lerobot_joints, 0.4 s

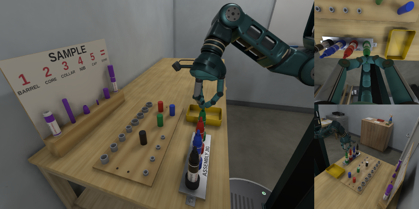R joints -4 -11 136 34 -100 134, 316 76 157, 0 0 -100, -45 -89 0, 1, tips 0 -9 152, 8 4 152, -8 5 152. Torso joints 805. Base. Camera 289 520 406, 35 -79 -50, -93 -36 -6
{"j1.pos": -3.6, "j2.pos": -11.1, "j3.pos": 135.5, "j4.pos": 34.2, "j5.pos": -99.6, "j6.pos": 133.8, "grip.pos": 1, "thumb_x.pos": 0.0, "thumb_y.pos": -8.8, "thumb_z.pos": 151.7, "index_x.pos": 7.8, "index_y.pos": 4.5, "index_z.pos": 151.8, "middle_x.pos": -8.0, "middle_y.pos": 4.6, "middle_z.pos": 151.8, "t1.pos": 805.0, "forward.pos": 0.0, "left.pos": 0.0, "turn_left.pos": 0.0}

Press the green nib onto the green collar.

{"j1.pos": -3.6, "j2.pos": -12.3, "j3.pos": 133.1, "j4.pos": 33.9, "j5.pos": -96.6, "j6.pos": 131.7, "grip.pos": 8, "thumb_x.pos": 0.0, "thumb_y.pos": 8.8, "thumb_z.pos": 140.9, "index_x.pos": -15.0, "index_y.pos": -8.8, "index_z.pos": 134.2, "middle_x.pos": 14.8, "middle_y.pos": -8.7, "middle_z.pos": 135.0, "t1.pos": 805.0, "forward.pos": 0.1, "left.pos": 0.0, "turn_left.pos": 0.0}
